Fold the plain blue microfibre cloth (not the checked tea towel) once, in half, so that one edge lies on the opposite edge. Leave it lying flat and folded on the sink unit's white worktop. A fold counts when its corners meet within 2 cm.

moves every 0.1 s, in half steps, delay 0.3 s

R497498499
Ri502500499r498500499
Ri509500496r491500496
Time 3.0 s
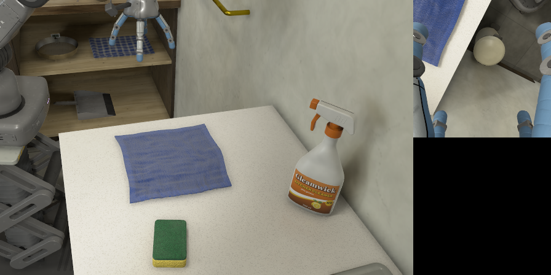C539 R469620494500600500495500600126t500427623i572500623m500572623r428500623e407590501

Ri512500494r488500494
Ri520500487r480500487
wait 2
Ri506500496r494500496
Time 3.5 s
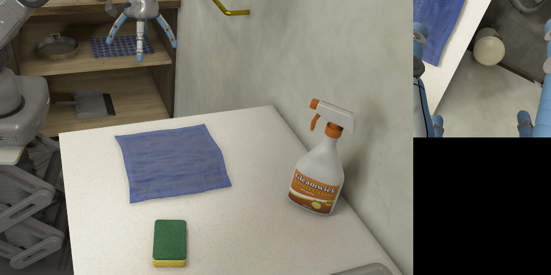C539 R469620494500600500495500600126t500427623i584500617m500572623r416500617e407590501

hold
Rt500501500m500499500
R500506468499508498500t500512500m500488500
R502522422499518496500t500512500
R503532392499524496500t500511499m500490499
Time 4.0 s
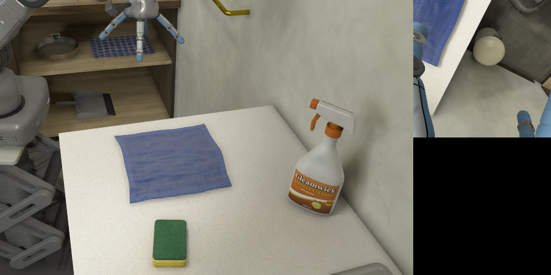C539 R469620494500600500495500600126t500427623i596500609m500572623r404500609e407590501

R502534388498526494500t500507499m500490499
R504534394496526495500t500506500m500489500
R502534401496524495500t500505500m500488500
R502536407498522494500t500505500m500488500
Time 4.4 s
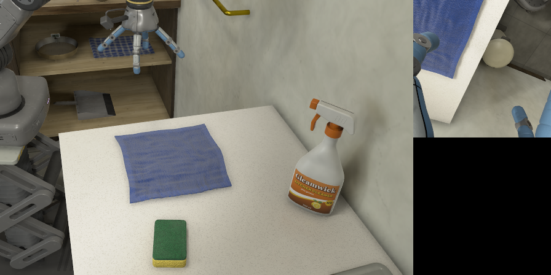C539 R470625477502600499509501600105t500441623i596500609m500559623r404500609e407591493

R502538413499522496500t500506500m500488500
R503538417499520496500t500508500m500488500
R503538424499518496500t500509500m500488500
R501538430499516496500t500508500m500488500
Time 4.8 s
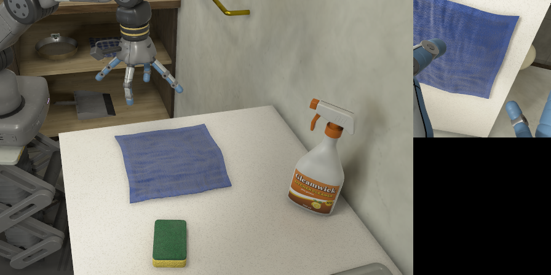C539 R471634456506600497527501596084t500448623i596500609m500545623r404500609e409597483

R500538435499516496500t500509500m500488500
R502538441499514496500t500512500m500489500
R502540447496512495500t500512500m500495500
R500540454496512495500t500512500m500495500
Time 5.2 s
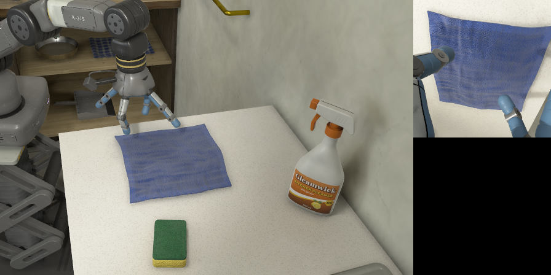C539 R472643439507600496539501592061t500458623i596500609m500532623r404500609e412607475

R499538458499510496500t500507500m500498499
R501542462499508496500t500507498i498500502m500486495r502500502
R502544466499508496500t500505500i500500499m500499500r500500499
R499542471499508496500t500507498i499500501m500491497r501500501
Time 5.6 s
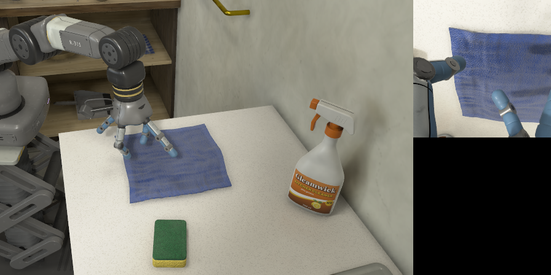C539 R473652428510599494548501588038t500472623i596500609m500524623r404500609e414615469

R500544475499506498500t500514494i497500503m500483491r503500503
R499532484t500499501i502500498m500505502r498500498
R498514494500502500500m500510504
hold
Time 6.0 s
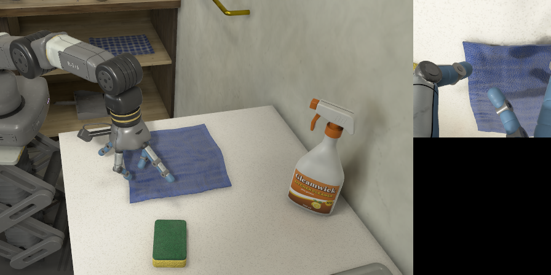C539 R473662421512599493553500585022t500480622i594500610m500516621r406500610e414619466

R498496501i501500499r499500499
hold
hold
hold
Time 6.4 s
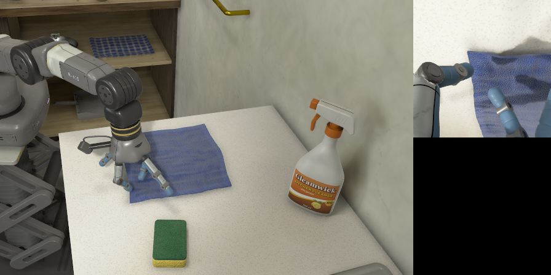C539 R473665419512599493554500584029t500478623i596500608m500520623r404500608e414621465

hold
R496496501
R496494501
hold
hold
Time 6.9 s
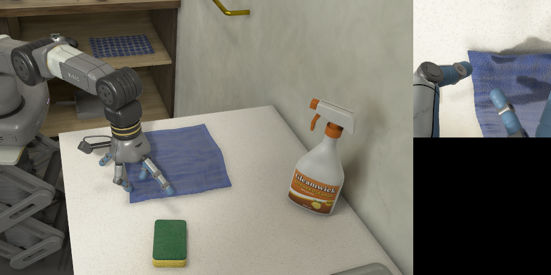C539 R474665419512599493554500584031t500477623i596500608m500522623r404500608e414620465

R498500501
R500516500
R503532501501500502500
R503534501
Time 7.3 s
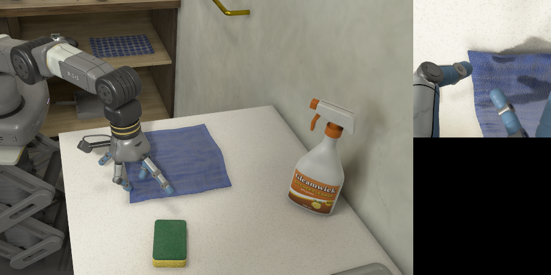C539 R473665419512599493554500584031t500477623i596500608m500522623r404500608e414620465

R500530500501500502500
R498520501
R498514501
R498506501
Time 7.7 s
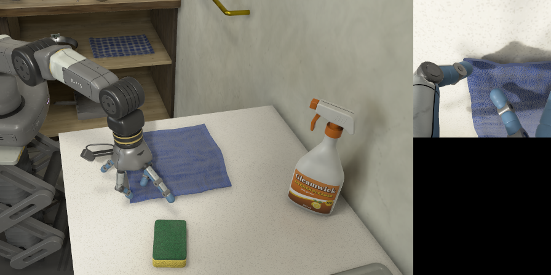C539 R474672420510599493554500584031t500477623i596500608m500522623r404500608e414621465

hold
hold
R498504501
R498506501t500505500m500496500
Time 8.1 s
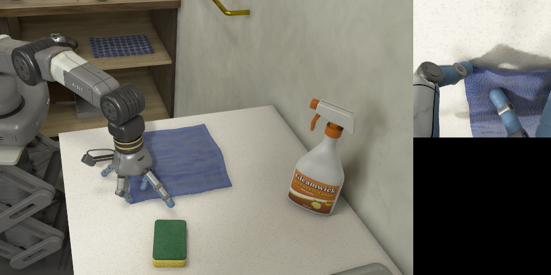C539 R474674420510599493554500584031t500478623i596500608m500522623r404500608e414621465

hold
Rt500505500
Rt500505500m500496500
Rt500505500
Rt500504500m500496500
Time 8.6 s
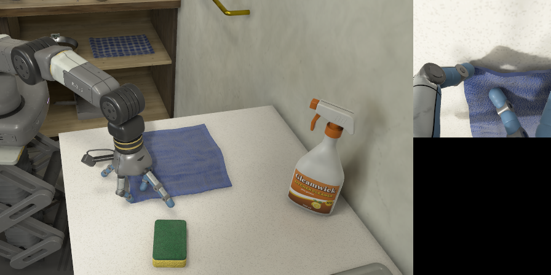C539 R474674420511599493554500584024t500482623i596500608m500519623r404500608e414621465

Rt500504500
Rt500504501m500497501
Rt500504501m500497501
Rt500504500m500502500
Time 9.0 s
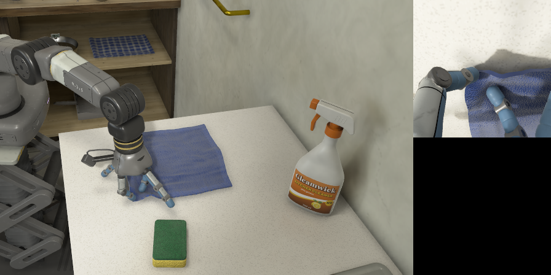C539 R474674420511599493554500584014t500487623i596500608m500515622r404500608e414621465

Rt500505500m500502500
Rt500505500
Rt500504500
Rt500505500
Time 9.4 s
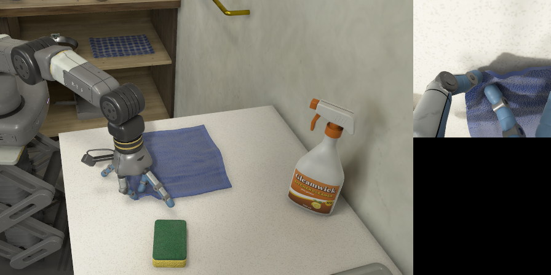C539 R474674420511599493554500584007t500493623i596500608m500513622r404500608e414621465

hold
Rt500510494i498500502m500486494r502500502
Rt500519485i495500504m500472482r505500504
Rt500525478i495500504m500463471r505500504
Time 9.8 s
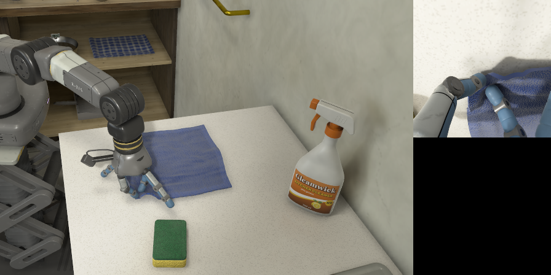C539 R474674419511599493554500584004t500498624i596500608m500515623r404500608e414621465

Ri495500504r505500504
Ri495500504m500465472r505500504
Rt500524479i495500504r505500504
Ri494500504r506500504
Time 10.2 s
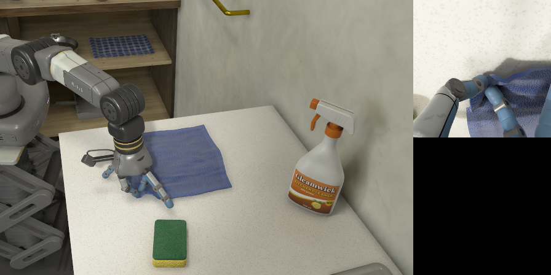C539 R474674420510599493554500584001t500499622i592500612m500514622r408500612e414621465

Ri494500504r506500504
Rr505500503
Ri494500504r505500503
R499504498
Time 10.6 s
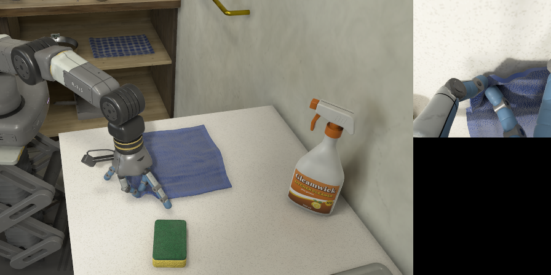C539 R474674420510599493554500584001t500499622i588500615m500514622r414500617e414621465

Rr503500502
Ri495500503
R499506498
hold
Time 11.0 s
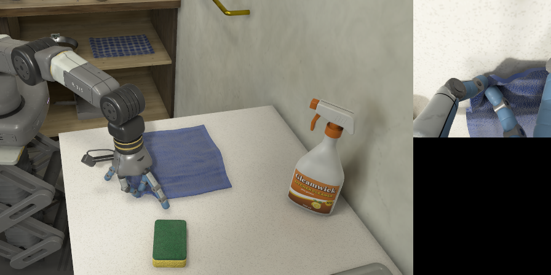C539 R474674420510599493554500584001t500499622i587500616m500514622r419500620e414621465

R499502498i494500504r499500499
R501486502
R503468503499500498500r500500499
R505458509i498500501r502500501
R507460515497500497500t500522482m500468476r503500502
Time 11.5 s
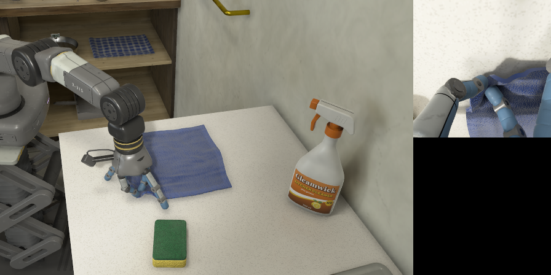C539 R474674420510599494554500584001t500499622i584500618m500514622r420500620e415621465

R511464522t500517487i499500500m500475484r505500502
R514468531t500511493i497500501m500482491r503500501
R520472542t500512492i497500502
R521476548i496500502r501500500
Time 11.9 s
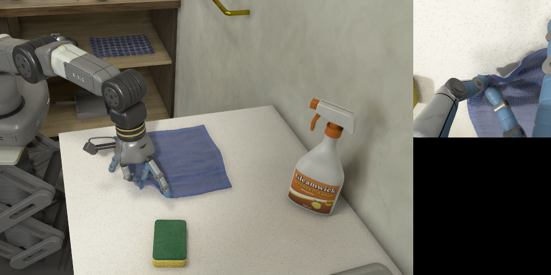C539 R476666423512599492554500584001t500499622i581500619m500514622r423500622e415619467

R513486534
R504494511502500499500i499500500
R498498501i499500500r499500500
Ri499500500
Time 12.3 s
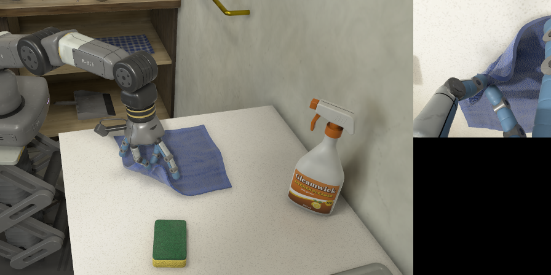C539 R480661431512599492554501584002t500498623i577500622m500514622r426500622e417616472

hold
R500496506
R514496531500496500500
R528496560501490502500
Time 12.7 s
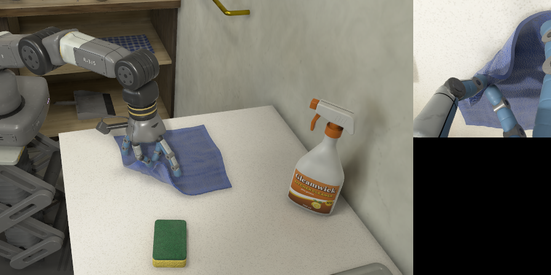C539 R480661431512599493554500584002t500498623i576500622m500514622r424500622e417617471

R522496569504484505500
R507496563505476509500
R490498556507458515500
R476500550506444519500m500482490
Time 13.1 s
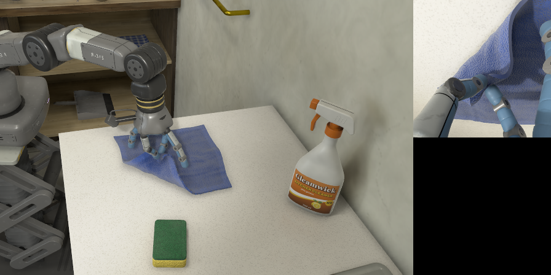C539 R485661442510599495548500588002t500498623i576500622m500514622r425500622e419616476

R473500540504440513500
R470498532501442504500
R467500527500442500500
R465502522500440500500t500514490m500480488
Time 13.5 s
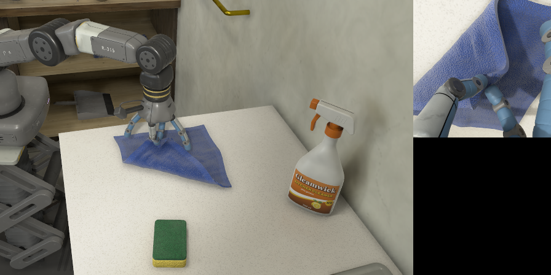C539 R481661453500600500513500599002t500498623i576500622m500514622r425500622e419612480

R464502520502440499500t500512492m500482490
R464502518502440499500
R461504517500440500500
R460506519500442500500
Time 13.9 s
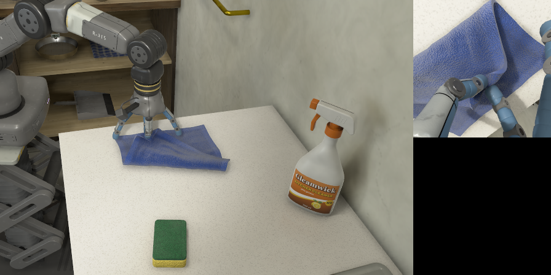C539 R474662458500600500469500595002t500499623i576500622m500514622r425500622e412599485

R460508521500444500500
R460510521500446500500
R471508515500462500500
R487502506500484500500
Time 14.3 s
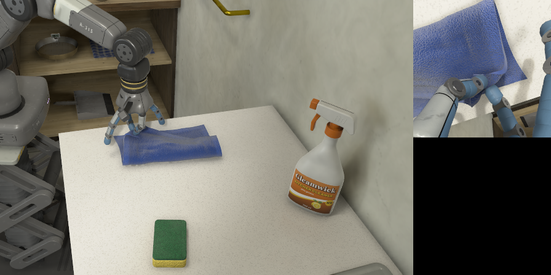C539 R466664462500600500431500573001t500499623i576500622m500514622r425500622e405591488

R496498501500496500500
hold
hold
R497498499
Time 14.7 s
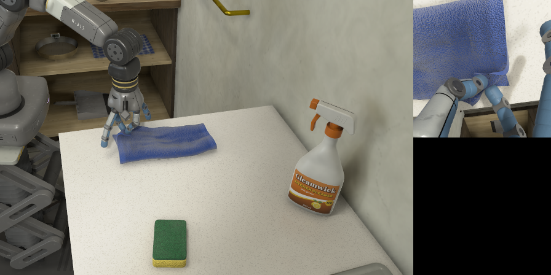C539 R462665464500600500419500559001t500499623i576500622m500514622r425500622e402589489

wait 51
R493504504
R486510509
R483514512
R485514511
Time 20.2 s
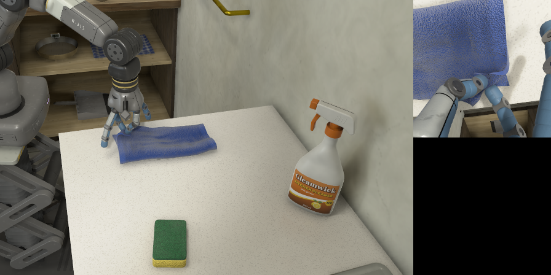C539 R462665464500600500420500559001t500499623i576500622m500513622r425500622e402588490

R490506507t500504496i505500498m500489494r495500497
R496496501t500488500i514500492m500501499r488500494
R497492499t500482501i515500490m500510501r481500487
Rt500480500i514500490m500513501
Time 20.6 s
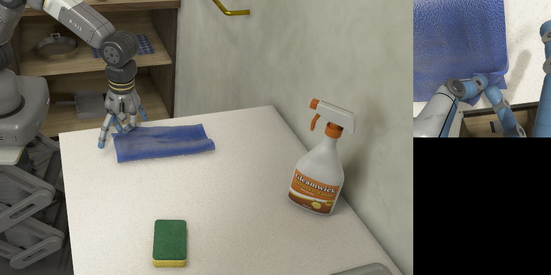C539 R459668467500600500420500559001t500499623i576500622m500513622r424500622e400587491

R497494499t500485500
R497492499t500493500r494500494
R497490499i503500498m500502501
R498488501i502500498r494500495
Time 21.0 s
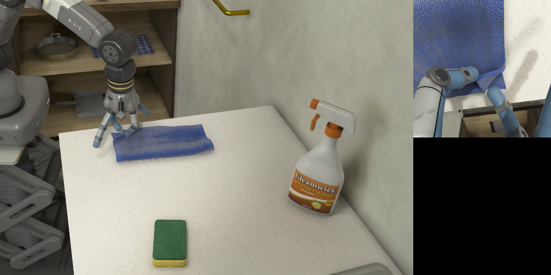C539 R459667467500600500420500559029t500480623i591500612m500522623r409500613e400587491

R498478501r497500497
R498468501r497500497
R497460499
R497452499500502500500i500500501
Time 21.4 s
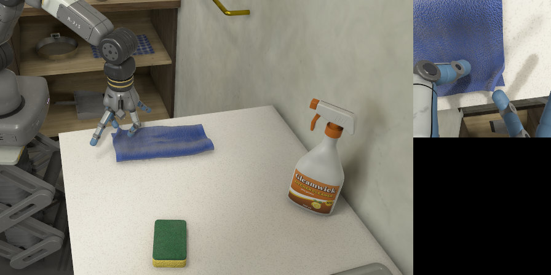C539 R459665467500600500420500559037t500475623i595500609m500525624r406500610e399586491

R503448495500512500500
R506454492500520500500i501500500
R504472492500516500500
hold
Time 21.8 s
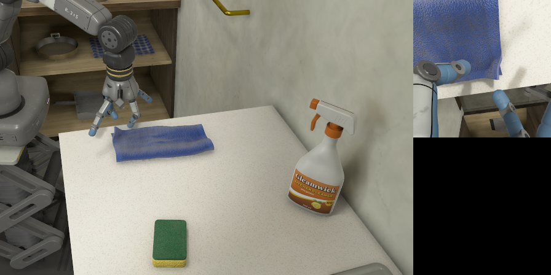C539 R459656467500600500421500561037t500475623i596500608m500525624r404500608e397585492

hold
hold
hold
R497498499
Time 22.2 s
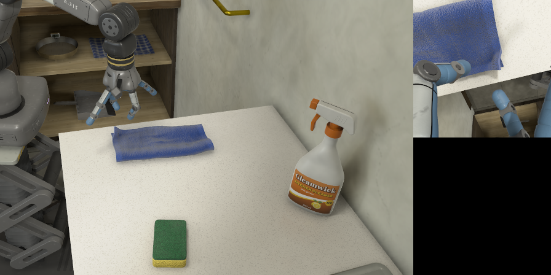C539 R460652465500600500426500568037t500475623i596500609m500525624r404500608e398585491

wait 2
R499528492497500497500
R501556485496500493500
R500558487496500495500
R496548493497500497500
R492538501
R487528506
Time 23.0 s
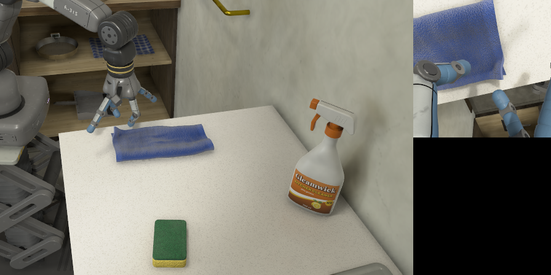C539 R461660463503600498426504568037t500475623i596500609m500525624r404500608e399586490

R485520507
R483516507
R486514509
R488512508
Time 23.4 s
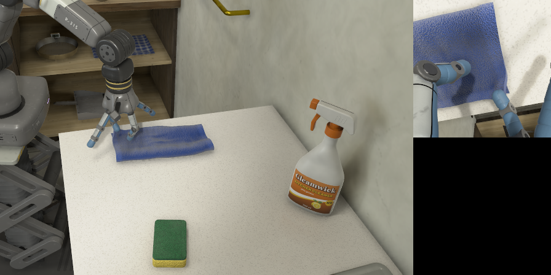C539 R459668464504600497426505568037t500475623i596500609m500525624r404500608e398586491

R489514506
R492514502
R494510502
R498500501
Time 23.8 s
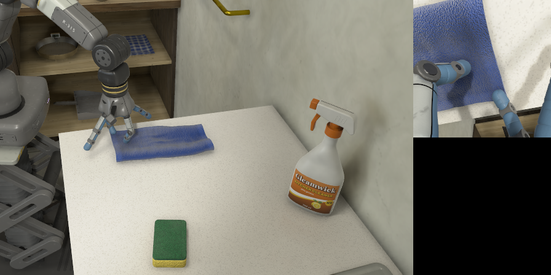C539 R457671466504600497426505568037t500475623i596500609m500525624r404500608e397585491

R497484499m500501500
R497468499
R500454500
R504446499503500501500
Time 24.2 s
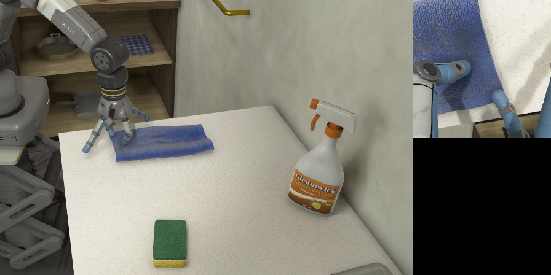C539 R456673466504600497426505568036t500475623i596500609m500524623r404500608e397585491

R510440497506500505500
R513438494506500506500
R507460496
hold
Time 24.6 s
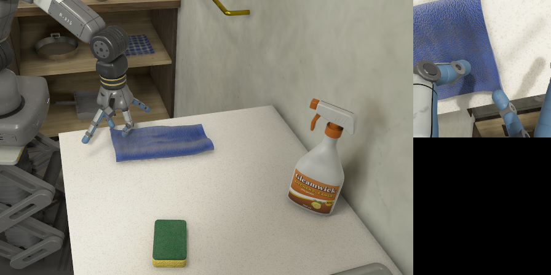C539 R457663466503600498426503568037t500475623i596500609m500525623r404500608e396584492

R498496501
hold
R497504499
R490528501497500497500
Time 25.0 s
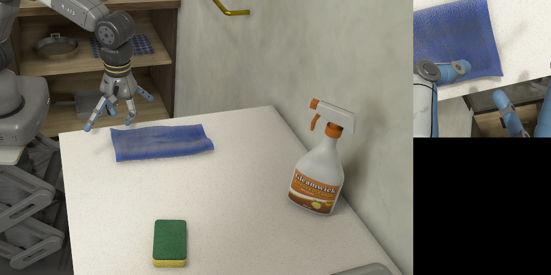C539 R458656465500600500426500568037t500475623i596500609m500525623r404500608e397585491

R484552503494500494500
R483554505
R487544504497500497500
R490534503
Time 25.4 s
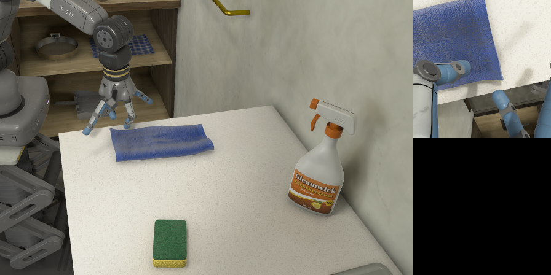C539 R457662466503600498426503568037t500475623i596500609m500525623r404500608e396584492

R492526502
R496522499
R497518499
hold
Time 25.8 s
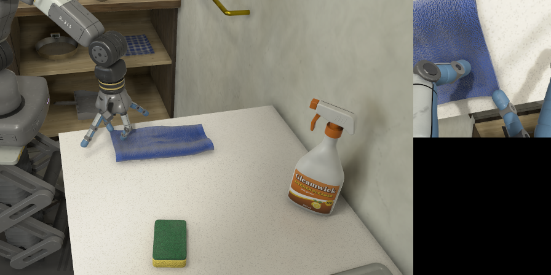C539 R455671467504600496427505568037t500475623i596500609m500525623r404500608e396584492

R498502501
hold
hold
R497500499
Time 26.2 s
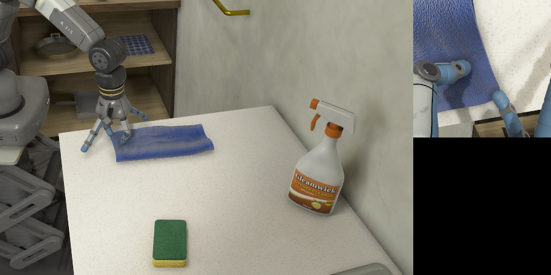C539 R455673467504600496427505568036t500475623i596500609m500525623r404500608e397585492

R497502499
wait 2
R497484499
R499468498
R502454499
R506444498503500501500
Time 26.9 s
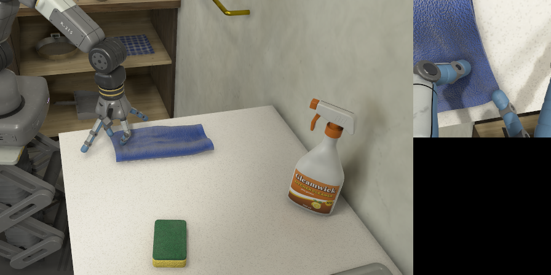C539 R455673467504600497427505568036t500475623i596500609m500524623r404500608e396584492

R513436494506500505500
R520436490506500506500
R515458493504500505500
hold
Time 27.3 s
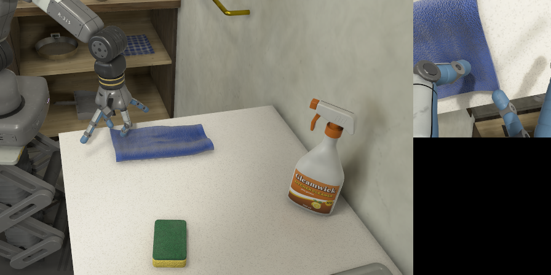C539 R456663466503600498427504568036t500475623i596500609m500525623r404500608e395584492

hold
hold
R488528502
R480556504
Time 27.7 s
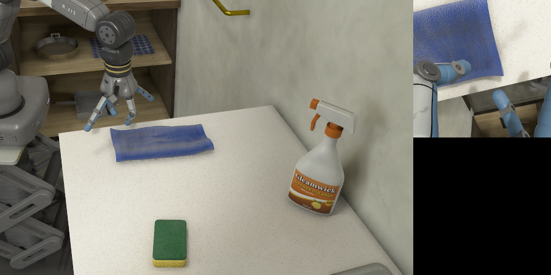C539 R459656465500600500427500568036t500475623i596500609m500525623r404500608e397585491

R482558504
R489546504
R492536502
R496528501
